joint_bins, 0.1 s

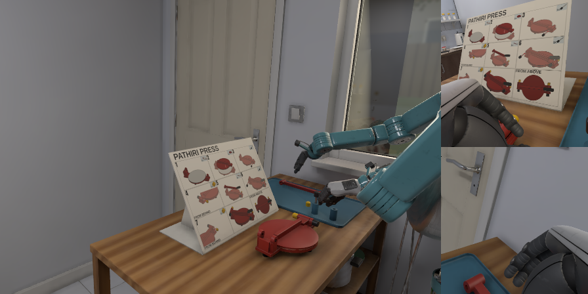R joints 47 36 -61 75 3 -75 124, 595 -365 104, 44 0 -90, 30 -94 15, 25, tips 15 27 124, 21 67 125, 4 66 125. L joints 32 -5 -89 84 -26 -101 138, 379 -84 86, 50 -28 -82, -68 -71 -18, 5, tips 15 -33 124, 16 -62 126, 6 -44 74. Torso joints 459. Base. Camera 125 905 466, 57 -80 -21, -81 -59 4

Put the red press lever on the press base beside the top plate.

129 125 132 123 135 119 127 65 128 128 128 128 128 128 128 128 128 128 128 128 128 128 128 128 13 128 128 128 128 128 128 128 128 128 128 128 128 128
